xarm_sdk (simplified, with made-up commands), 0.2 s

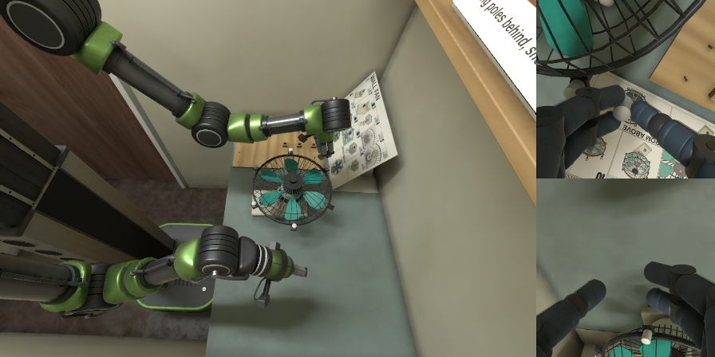R 544 -158 236, 34 6 -94, -93 18 -32, 30, tips 0 -24 146, 12 23 147, -12 23 147. L 676 249 195, 16 -5 -99, -33 94 -11, 4, tips 0 12 145, 12 -9 147, -12 -10 146. Base. Camera 498 -269 877, -1 51 -86, 100 3 0
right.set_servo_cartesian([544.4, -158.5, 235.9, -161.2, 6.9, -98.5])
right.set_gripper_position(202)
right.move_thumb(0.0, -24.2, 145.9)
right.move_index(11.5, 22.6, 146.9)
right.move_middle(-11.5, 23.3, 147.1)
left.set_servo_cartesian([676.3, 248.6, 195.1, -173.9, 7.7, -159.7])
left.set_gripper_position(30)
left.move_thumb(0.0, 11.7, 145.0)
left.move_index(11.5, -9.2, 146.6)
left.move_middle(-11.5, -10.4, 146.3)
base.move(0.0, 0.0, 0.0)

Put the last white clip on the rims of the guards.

right.set_servo_cartesian([544.1, -158.4, 236.0, -161.2, 6.9, -98.5])
right.move_index(11.5, 22.7, 146.8)
right.move_middle(-11.5, 23.4, 147.1)
left.set_servo_cartesian([688.9, 181.7, 217.2, -174.3, 7.0, -170.2])
left.set_gripper_position(0)
left.move_thumb(0.0, 9.2, 144.0)
left.move_index(11.5, -7.0, 145.6)
left.move_middle(-11.5, -8.8, 146.1)
base.move(0.0, -0.1, 0.0)
